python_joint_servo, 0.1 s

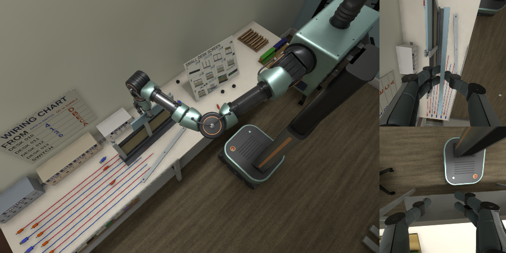R joints -49 9 120 9 -74 -85, 130 -254 85, -5 4 -100, 2 100 4, 45, tips 0 -31 145, 12 30 146, -12 30 146. L joints 18 67 77 61 -99 -10, 445 645 389, 4 6 -100, -100 -5 -4, 2, tips 0 10 145, 12 -9 147, -12 -9 146. Torso joints 878. Base. Camera -57 837 1271, 32 -30 -90, -69 -72 0
right.servo_j([-0.848, 0.155, 2.101, 0.155, -1.297, -1.484])
right.gripper.move(0.045)
right.move_thumb(0.000, -0.031, 0.145)
right.move_index(0.012, 0.030, 0.146)
right.move_middle(-0.012, 0.030, 0.146)
left.servo_j([0.316, 1.173, 1.339, 1.063, -1.736, -0.173])
left.gripper.move(0.002)
left.move_thumb(0.000, 0.010, 0.145)
left.move_index(0.012, -0.009, 0.147)
left.move_middle(-0.012, -0.009, 0.146)
torso.move(0.878)
base.move(0.000, 0.000, 0.000)

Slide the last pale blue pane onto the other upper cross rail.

right.servo_j([-0.848, 0.164, 2.099, 0.164, -1.293, -1.481])
right.move_thumb(0.000, -0.032, 0.145)
right.move_index(0.012, 0.031, 0.146)
right.move_middle(-0.012, 0.031, 0.146)
left.servo_j([0.311, 1.178, 1.349, 1.069, -1.737, -0.164])
left.gripper.move(0.000)
left.move_thumb(0.000, -0.008, 0.136)
left.move_index(0.012, 0.008, 0.139)
left.move_middle(-0.012, 0.005, 0.139)
base.move(0.005, 0.046, 0.000)
